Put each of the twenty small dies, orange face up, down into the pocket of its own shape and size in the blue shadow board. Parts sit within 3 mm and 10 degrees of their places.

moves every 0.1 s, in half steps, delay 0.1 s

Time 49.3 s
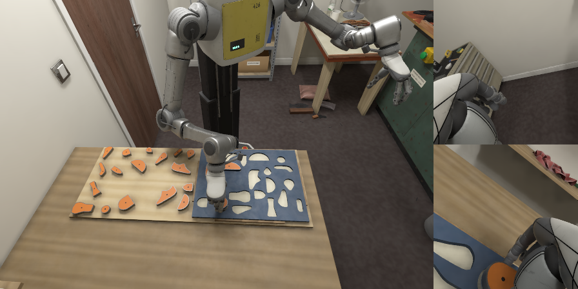C549 R494701349501600500490500401029t513519634i516579635m507548568r489546561e439671439 L656644431500600500449500586104t509510633i525388635m506387635r489387631e652633532

R500508500
R497508500
R497506500
hold
hold
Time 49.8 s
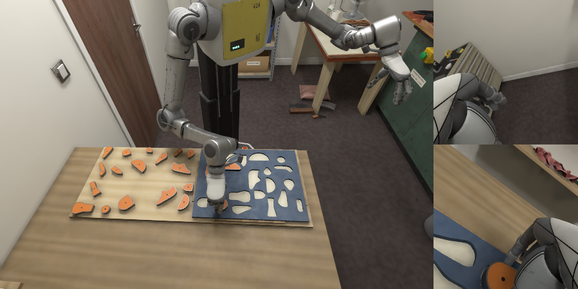C549 R494704348501600500489500401029t513518634i516579635m507548568r489546561e439671440 L656644431500600500449500586104t509510633i525388635m506387635r489387631e652633532

Rt501508499i500492499r500501500
Rt500503500i500497500
Rt500499500i500501500r500499500
Rr500499500
Ri500501500
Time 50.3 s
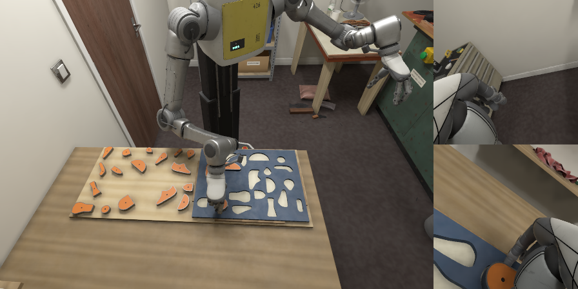C549 R494704348501600500489500401031t513517634i516579635m507548568r489546561e439671440 L656644431500600500449500586104t509510633i525388635m506387635r489387631e652633532

Rt500499500i500501500
Rt499497500i500504500
Rt499496500i500505500
Rt500498500i501505500
hold
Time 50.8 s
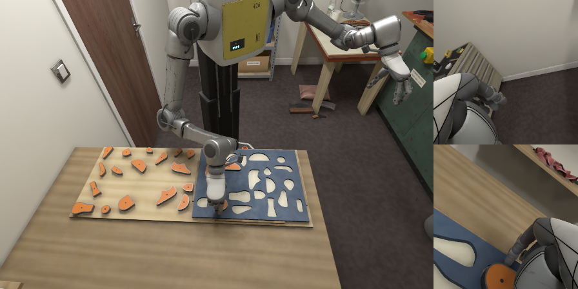C549 R494704348501600500489500401036t513513634i516583635m507548568r489545561e439671440 L656644431500600500449500586104t509510633i525388635m506387635r489387631e652633532

R499498502t500502500i500502500
R499492502
R499482502m500500502r500500502
R499472502m500499506r500499506
R496466502t500498500i500503500m500498508
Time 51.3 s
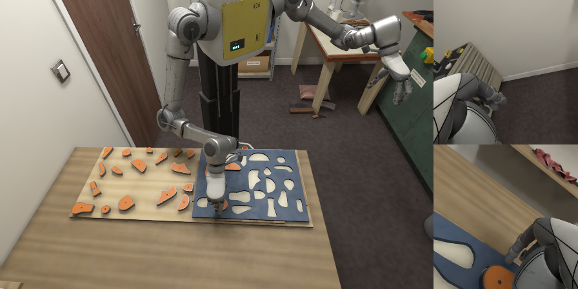C549 R494701349501600500489500401036t513515634i516586635m507548569r489545562e439671439 L656644431500600500449500586104t509510633i525388635m506387635r489387631e652633532

R484466501500498500500t499495500i500506500m500499508r500499506e482490487
R470470503500494500500t499494500i500507500m500500506r500499505
R446478505500488500500m500501504r500499504
R425484507500482500500
R405488507500478500500r500500501
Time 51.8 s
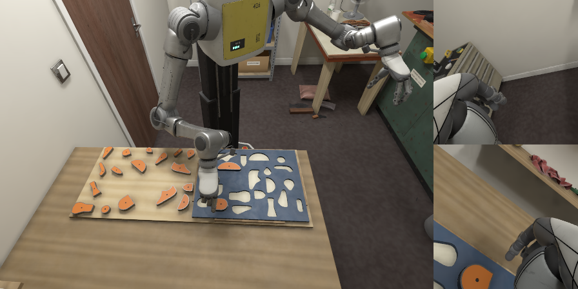C549 R486694349500600500495500400044t512509634i516593635m507547579r489543570e432668438 L656644431500600500449500586104t509510633i525388635m506387635r489387631e652633532

R395492507500476500500r500500501
R392496507501476498500
R392498507501476498500
R392500507500476500500
R394500508500476500500
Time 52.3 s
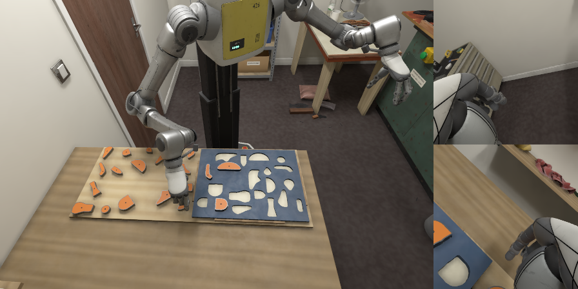C549 R458693351500600500517500402045t512509634i516593635m507547580r489543571e407656447 L656644431500600500449500586104t509510633i525388635m506387635r489387631e652633532

R394498508500476500500
R392498507498474499500
R392498507498474499500
R392498507500476500500
R394500508500476500500
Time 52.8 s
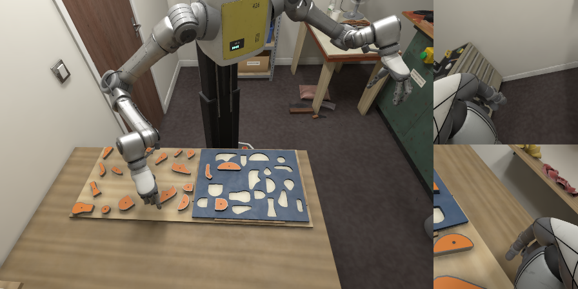C549 R430693352500600500540500409045t512509634i516593635m507547580r489543571e386635455 L656643431500600500449500586104t509510633i525388635m506387635r489387631e652633532

R396500509500476500500
R402500507500478500500
R412500507500480500500
R431504506500484500500
R450508507502488501500
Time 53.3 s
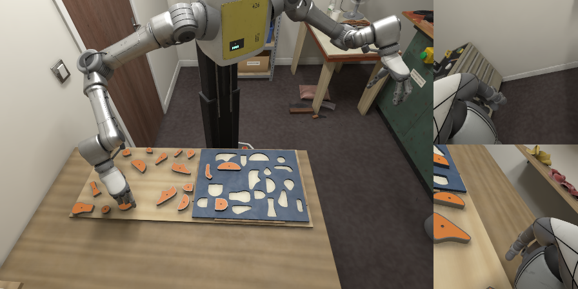C549 R404694354500600500558499419045t512509634i516593635m507547580r489543571e375611453 L656644431500600500449500586104t509510633i525388635m506387635r489387631e652633532

R466510505502492501500
R482508504500496500500
R494504505
R498500503
R500498503
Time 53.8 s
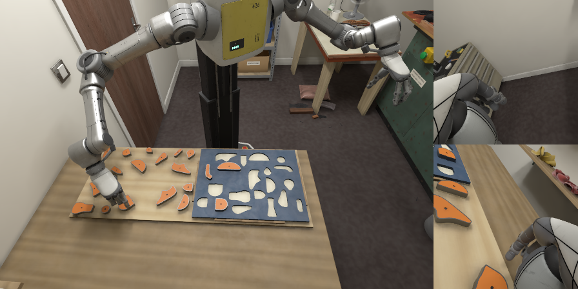C549 R397696354501600500562500422045t512509634i516593635m507547580r489543571e375611453 L656644431500600500449500586104t509510633i525388635m506387635r489387631e652633532

hold
hold
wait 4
R502512504
R502530504
R502536504
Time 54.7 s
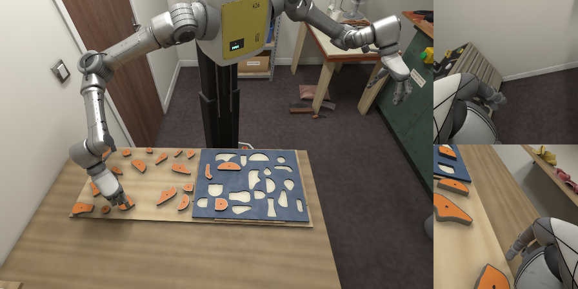C549 R398699355501600500562500422045t512509634i516593635m507547580r489543571e376612452 L656643431500600500449500586104t509510633i525388635m506387635r489387631e652633532

R500534503
R500524503499500502500
R500514503
R500506503
R500500503
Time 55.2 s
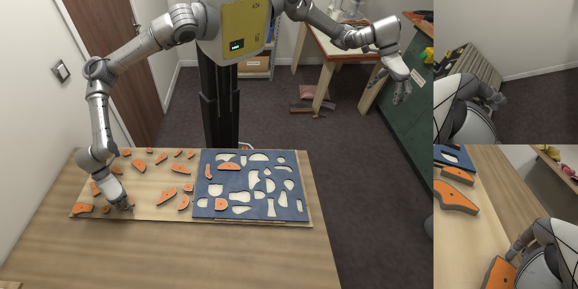C549 R398706355500600500562500422045t512509634i516593635m507547580r489543571e378618452 L656643431500600500449500586104t509510633i525388635m506387635r489387631e652633532

hold
Ri500498500
Rt501504500i500494500
Rt501507500i500491500
Rt502510500i500495500
Rt501503500i500495500
Rt500498500i500499500
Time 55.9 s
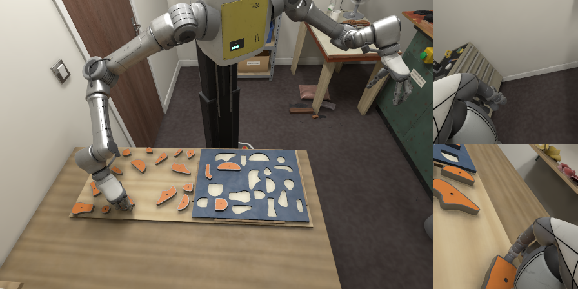C549 R398706355500600500562500422036t513514634i516586635m507547580r489543571e378618452 L656644431500600500449500586104t509510633i525388635m506387635r489387631e652633532

Rt499502500i500493500m500500499r500500499
Rt500508499i501490499m500500496r500500497
Rt500512499i501488499
R500490503t500511499m500500497r500500497
R500482503t501513499i501488498m500500497r500500497
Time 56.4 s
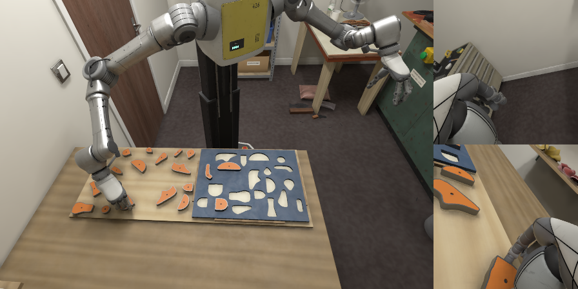C549 R398706354500600500562500422035t513514634i516584635m507547576r489543569e378618452 L656644431500600500449500586104t509510633i525388635m506387635r489387631e652633532

R500468503t501513499m500500497r500500497
R505460504t501513499m500500497r500500497
R515460506500496500500t501513499m500500497r500501497
R531468508500492500500t501513499m500500497r500501497
R554476511500486500500t501513499m500500497r500501497
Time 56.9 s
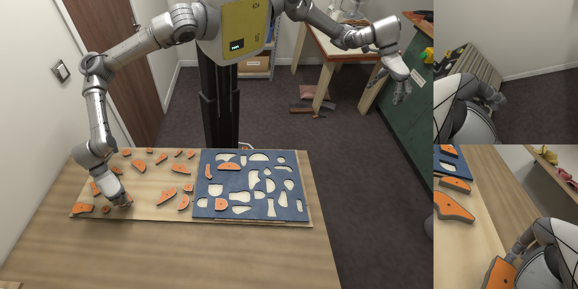C549 R399699355500600500563500422035t513514634i517583635m507547572r489544565e376613453 L656643431500600500449500586104t509510633i525388635m506387635r489387631e652633532

R578482513500480500500t501513499m500500497
R597488517500476500500t501513499m500501498r500501498e503494480
R608492519501474498500t501513499m500501498e506502475
R613494519501472498500t501513499r500502499e510508470
R614496521500470500500t501513499
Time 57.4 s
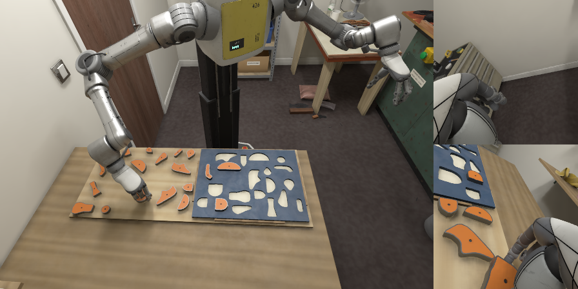C549 R420695358499600500576500435035t513514634i517583635m507548568r489545561e376611450 L656643431500600500449500586104t509510633i525388635m506387635r489387631e652633532

R614496521498470499500t501513499
R614498521500472497500t501513499
R613498519501472498500t501513499
R614496521501472498500t501513499
R614496521500472497500t501513499
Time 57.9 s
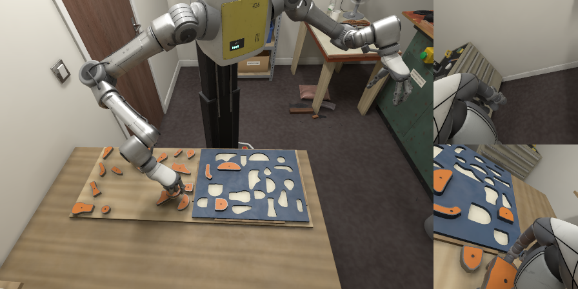C549 R451695362499600500591501458035t513514634i517583635m507548568r489547560e381617439 L656644431500600500449500586104t509510633i525388635m506387635r489387631e652633532

R612498521498472499500t501513499
R604500518500474500500t501513499
R592502517501476498500t501513499
R575506513500480497500t501513499
R556512512500486497500t501513499
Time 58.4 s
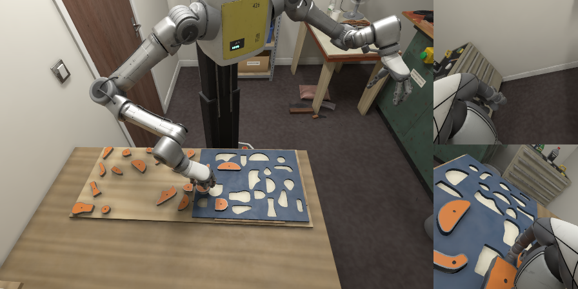C549 R479696367499600500598501481035t513514634i517583635m507548568r489547560e391627426 L656644431500600500449500586104t509510633i525388635m506387635r489387631e652633532

R536516509500492500500t501513498
R520516507500494500500t501513498
R508508503t501513499
Rt501512499
Rt501512499
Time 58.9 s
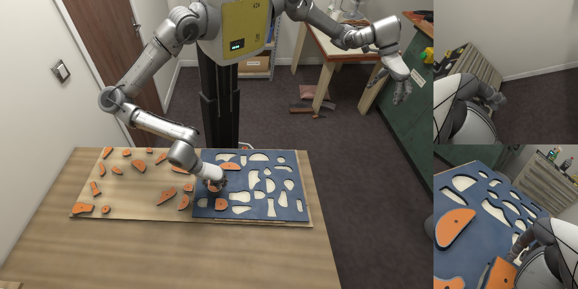C549 R489700368499600500599501490035t513515634i517583635m507548568r489547560e397632423 L656644431500600500449500586104t509510633i525388635m506387635r489387631e652633532

R500498503t501513499
Rt501513499
R499502502497502500500t501513499
R499506502496502499500t501513499
R499510502494502501500t501512499
R499510502t501512499
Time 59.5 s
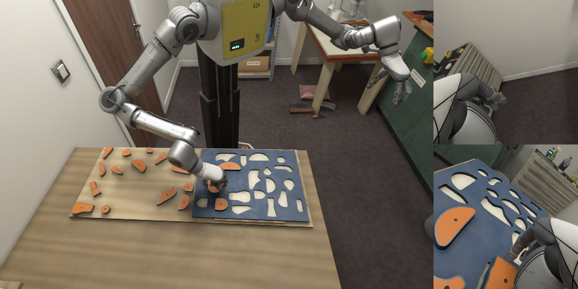C549 R489701368500600499599500489035t513514634i517583635m507548568r489547560e397633424 L656644431500600500449500586104t509510633i525388635m506387635r489387631e652633532

R499510502t501513499
R499510502t501513499
Rt501513499
R500500503t501513499
Rt501513499
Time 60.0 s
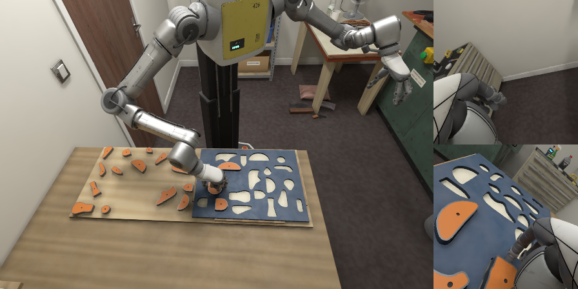C549 R489704368499600497599501488035t513514634i517583635m507548568r489547560e398635425 L656644431500600500449500586104t509510633i525388635m506387635r489387631e652633532

Rt501513499
Rt501511499i501489499
Rt500505500i500495500
Rt500499500i500501500
hold
Ri500501500
Rt500499500
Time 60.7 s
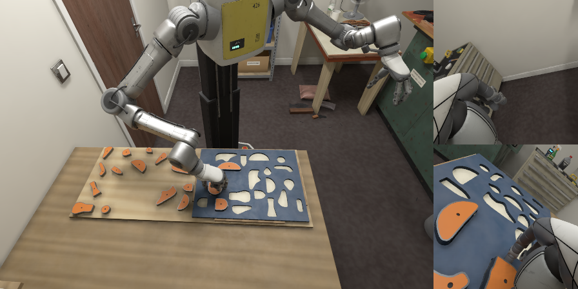C549 R489704368499600497599501488038t512513634i516585635m507548568r489547560e398635425 L656644431500600500449500586104t509510633i525388635m506387635r489387631e652633532

Rt500498500i500502500
Rt499496500i500504500
hold
Rt500499500i500504500m500499505r500498505
Rt500501500m500499506r500499506
R499494502m500500506r500499506
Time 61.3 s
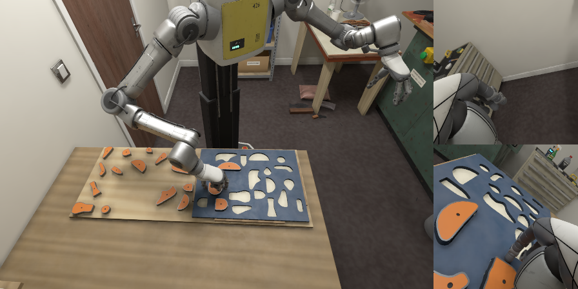C549 R489704368499600497599501488043t512509634i516590635m507548570r489545563e398635425 L656644431500600500449500586104t509510633i525388635m506387635r489387631e652633532

R499486502m500500507r500499506
R499476502m500500506
R499466502t500497499i500499500m500499506r500498504e495492496
R488464496500504500500t500501500i500496500m500500503r500499502
R474468488500508500500t501504500i500495500
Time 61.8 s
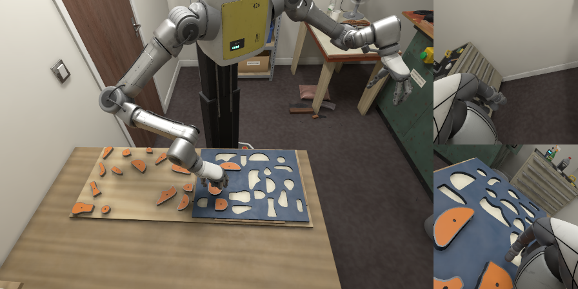C549 R488698368499600497599501488043t512509634i516590635m507547580r489543571e397633424 L656644431500600500449500586104t509510633i525388635m506387635r489387631e652633532

R449476475501516498500t502509500i500495500
R426482462504524498500t502509500i500495500
R411490456504528498500t501507500i500495500
R404496451501528498500t500501500i500496500
R415502457500526500500t500501500
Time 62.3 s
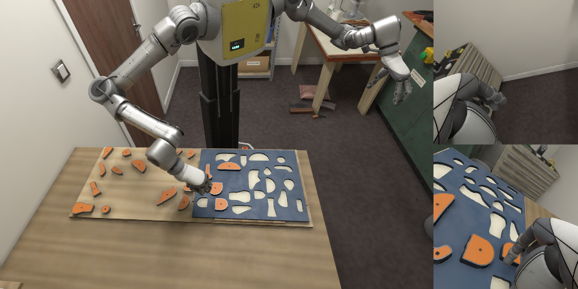C549 R471694359500600499595500469029t513519634i516582635m507547580r489543571e390625427 L656644431500600500449500586104t509510633i525388635m506387635r489387631e652633532

R432506467502522501500t500498500
R456510479502514501500t500503499i500494499m500500499r500500499
R474512488500508500500t500501500i500499500m499500500r500501500
R488508496t500503500i500498500m500500499r500501500
Rt500500501i500503500m500500501r500500501
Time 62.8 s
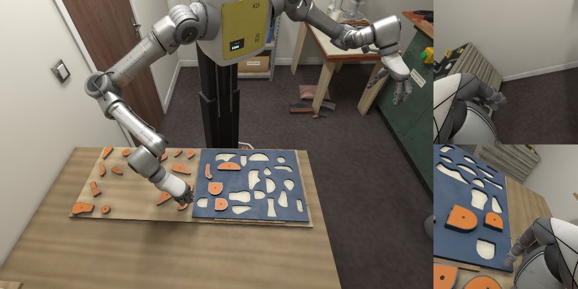C549 R457696352501600500590499456026t514520634i517579635m506547580r489544571e386622431 L656644431500600500449500586104t509510633i525388635m506387635r489387631e652633532

hold
hold
R500514503
R500530503499500502500
R500538503
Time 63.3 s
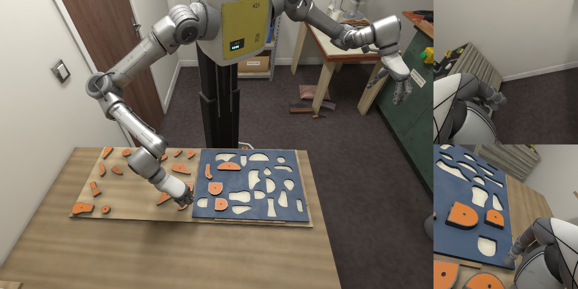C549 R457699352501600500590500456028t514520635i517581635m507547581r489543572e387623431 L656644431500600500449500586104t509510633i525388635m506387635r489387631e652633532

R500536503
R500524503
R500514503
R500506503
hold
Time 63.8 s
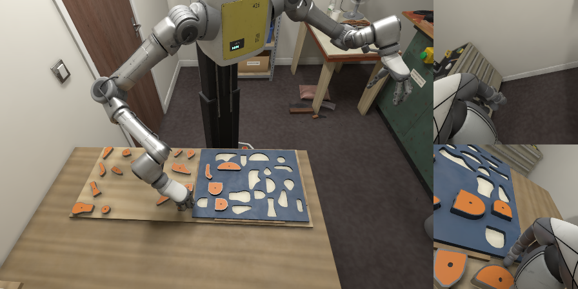C549 R457706352500600500590500456027t514520635i517581635m507547581r489543572e389628431 L656644431500600500449500586104t509510633i525388635m506387635r489387631e652633532

hold
Rt501504500
Rt501507500i500496501
Ri500493501
Rt501506499i500490500
Rt501505500i500495500
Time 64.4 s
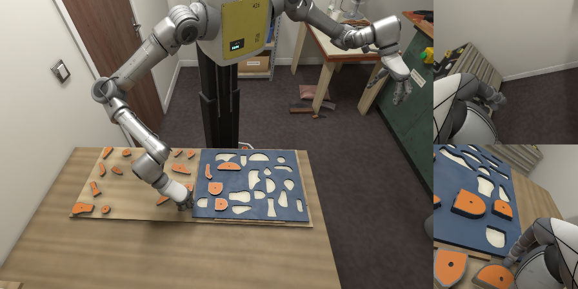C549 R457706352500600500590500456019t515526635i517576636m507547581r489543572e389628431 L656644431500600500449500586104t509510633i525388635m506387635r489387631e652633532

Rt500501499
Rt500506499i500494499m500500499r500500499
Rt501510497i501489497m500500496r500500497
R499496502t501511498i501488497
R499490502t501511497m500500496r500500497
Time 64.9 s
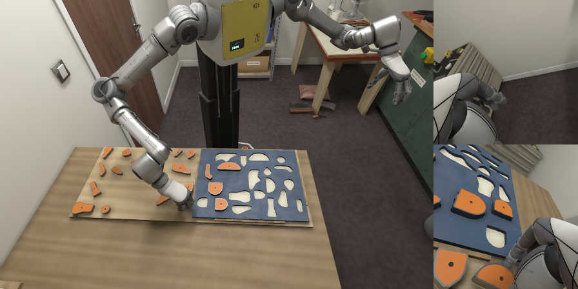C549 R457706352500600500590500456016t515528634i516573636m507547578r489544570e389628431 L656644431500600500449500586104t509510633i525388635m506387635r489387631e652633532

R500482503t500511498m500500497r500500497
R500470503t501511498m500500497r500500497
R502460501t500511498m500500497r500500497e494486498
R514462505t500511498m500500497r500500497
R531470508500498500500t500511497m500500497r500501497
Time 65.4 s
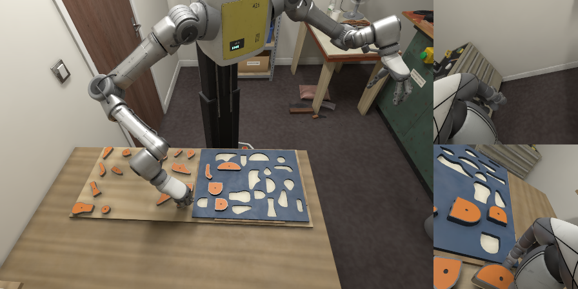C549 R458699352500600500590500456016t515528634i516573635m507547573r489544565e388625431 L656643431500600500449500586104t509510633i525388635m506387635r489387631e652633532

R555476513500494500500t500511497m500500497r500501497
R575482516500492500500t500511497m500500497r500501497
R594488521501492498500t500511498m500501497r500501498
R606492525501492498500t500511498r500501498
R611494525500490500500t500511498r500502499
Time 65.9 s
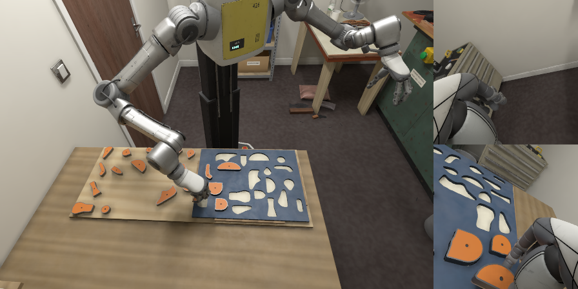C549 R476695355500600500592500461016t515528634i516573635m507548569r489545561e392629427 L656644431500600500449500586104t509510633i525388635m506387635r489387631e652633532

R612496527500490500500t500511498
R611496525498490499500t500511497
R611498525498490499500t500511497e574556471
R611498525498490499500t500511497
R612496524501492498500t500511498
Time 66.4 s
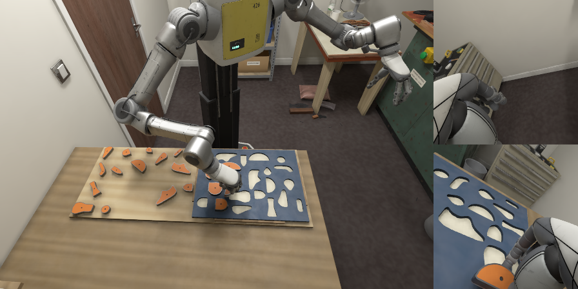C549 R506695362500600500595500469017t515528634i516573635m507548568r489547560e408642419 L656644431500600500449500586104t509510633i525388635m506387635r489387631e652633532

R612496524501492498500t500511498
R609498524498490499500t500511498
R602500524498490499500t500511497
R589502521500492500500t500511497
R570508517500494500500t500511497
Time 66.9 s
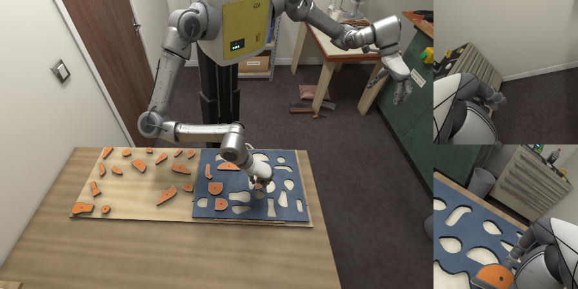C549 R538696368499600500598501478017t515528634i516573635m507548568r489547560e435654409 L656644431500600500449500586104t509510633i525388635m506387635r489387631e652633532

R552514514500496497500t500511498
R533516510t500511498
R516516505498498499500t499511498
R506510502t499511497
Rt499511497
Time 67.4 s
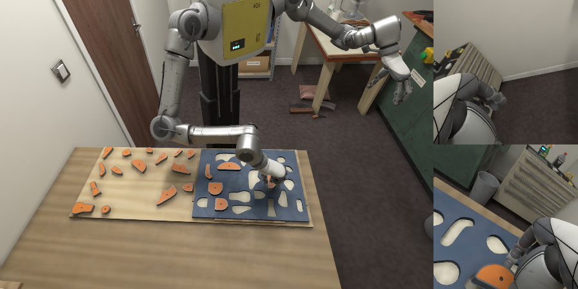C549 R546700370500600500598500481017t515528634i516573635m507548568r489547560e442656409 L656644431500600500449500586104t509510633i525388635m506387635r489387631e652633533

R499498502t499511497
Rt499511498
Rt499511498
Rt499511498
R497498500t499511497
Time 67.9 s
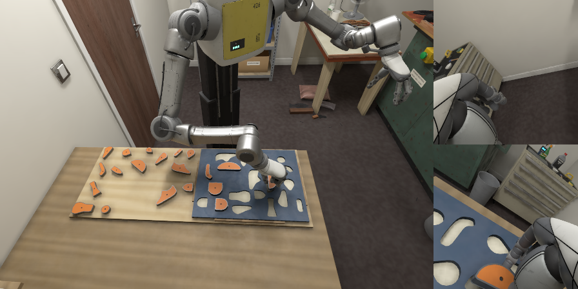C549 R547700370500600500598500481017t515528634i516573635m507548568r489547560e442656409 L656644431500600500449500586104t509510633i525388635m506387635r489387631e652633533

R496498499t499511497
Rt499511497
Rt499511498
Rt499511498
Rt499511498
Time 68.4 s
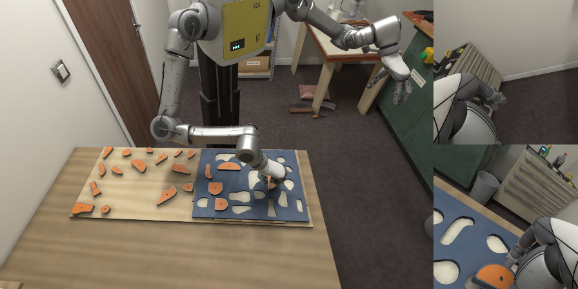C549 R546700369500600500598500481017t515528634i516573635m507548568r489547560e442656409 L656644431500600500449500586104t509510633i525388635m506387635r489387631e652633533

R498500503t499511497
R496504502503498500500t498511497i502489497
R495508504506498499500t498511497
R496508502t498511497
R496510502t498511498
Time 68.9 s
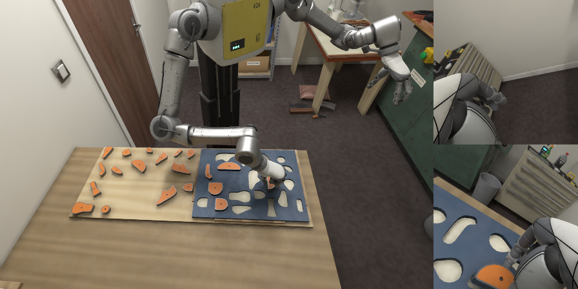C549 R546702370500600502598500481017t515527634i517572635m507548568r489547560e442656409 L656644431500600500449500586104t509510633i525388635m506387635r489387631e652633533

R499510502t498511498
R499508502t498511498
Rt498512497i501490498
Rt498512497
Rt498512497
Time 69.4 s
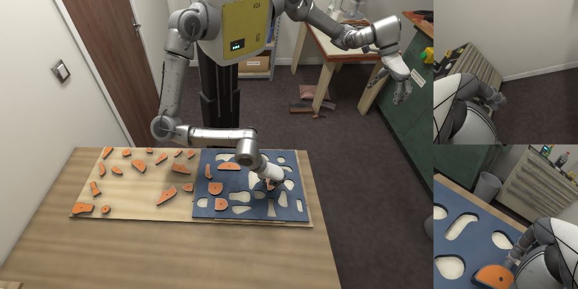C549 R546704370500600502598500481017t515527634i517573635m507548568r489547560e442657410 L656644431500600500449500586104t509510633i525388635m506387635r489387631e652633533

Rt498511497
Rt499507499i501493499
Rt500501500i500499500
Rt500499500i500501500
hold
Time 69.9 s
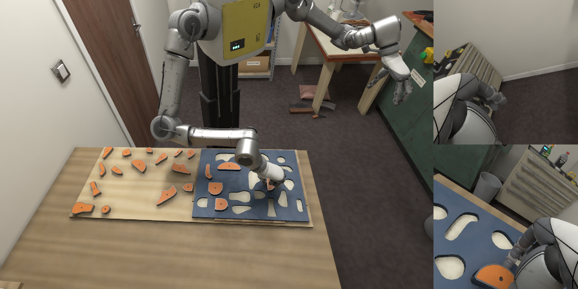C549 R546704370500600502598500481018t515527634i516574636m507548568r489547560e442657410 L656644431500600500449500586104t509510633i525388635m506387635r489387631e652633533

Rt500499500i500501500
Rt500499500i500501500
Rt499496500i500504500
hold
Rm500499503r500499503
Rt500499500m500499507r500499506
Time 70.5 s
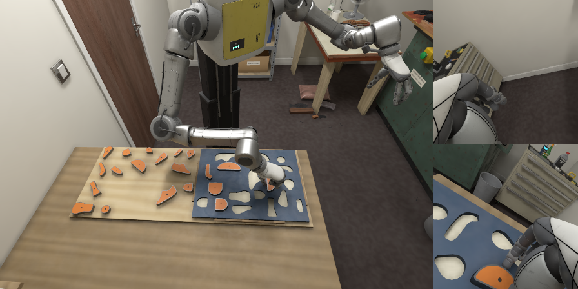C549 R546704370500600502598500481024t514523634i516578636m507548568r489547560e442657410 L656644431500600500449500586104t509510633i525388635m506387635r489387631e652633533

R499496502m500498508
R499490502m500499507r500499506
R497480500m500500505r500498505
R497468500m500501504r500498504
R494464501t500499500i500502500
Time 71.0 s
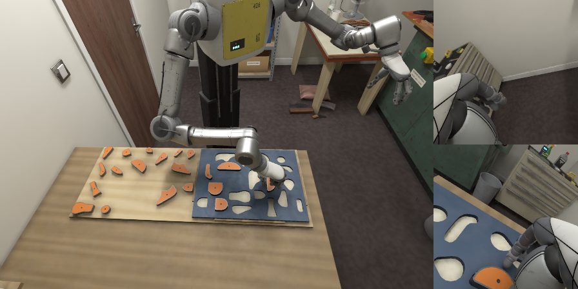C549 R546702370500600502598500481024t514522634i516579636m507546578r489545569e442656409 L656644431500600500449500586104t509510633i525388635m506387635r489387631e652633533

R482468501500504500500t500497500i500504500r500500501
R463474500500508500500r500500501
R441478499500514500500e458498519
R421484496500520500500e443498530
R406490495500522500500t500499500e431494539
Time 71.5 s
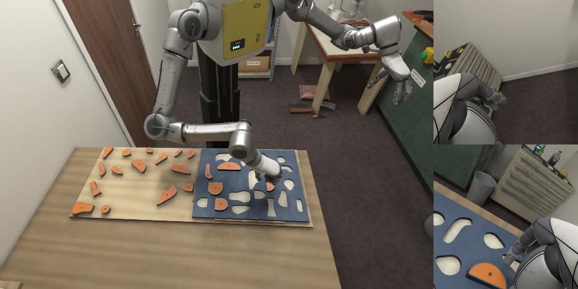C549 R539694369500600502597500475029t513520634i516583636m507547580r489544571e435654410 L657644431500600500449500586104t509510633i525388635m506387635r489387631e652633533

R398496493499524502500
R395498494499526502500
R395500494500526500500
R395500494500526500500
R395500494499526502500
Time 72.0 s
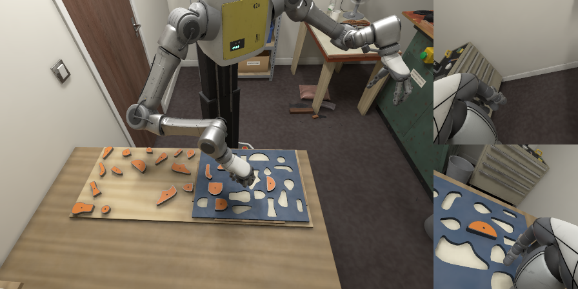C549 R512693368501600501589500454030t513519634i516583636m507547580r489544571e415651423 L656644431500600500449500586104t509510633i525388635m506387635r489387631e652633532

R395500494500526503500
R395500494500526503500
R395500494499526502500e453482560
R398500496499526502500
R396500495499528502500
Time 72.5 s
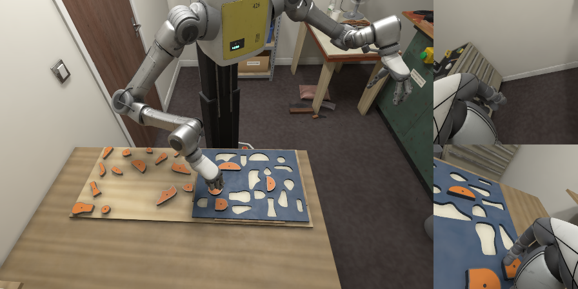C549 R484693366501600501575500434030t513519634i516583636m507547580r489544571e398645439 L656644431500600500449500586104t509510633i525388635m506387635r489387631e652633532

R396498495499528502500
R395500494499526502500
R399500495499524502500
R408502496499524502500
R420504497499520502500
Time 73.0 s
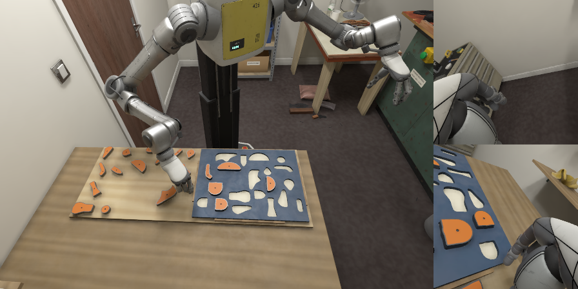C549 R457693364501600500557500418030t513519634i516583636m507547580r489544571e389639454 L656644431500600500449500586104t509510633i525388635m506387635r489387631e652633532

R437508498500516503500
R452510497500512503500
R471512498499508502500
R484510501
R495506504500502500500
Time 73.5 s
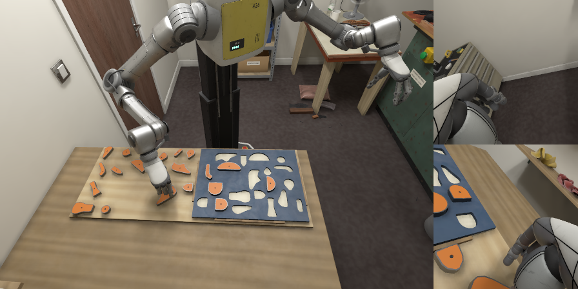C549 R441695363500600500545500411030t513519634i516583636m507547580r489544571e386637461 L656644431500600500449500586104t509510633i525388635m506387635r489387631e652633532

hold
hold
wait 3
R502498501
hold
hold
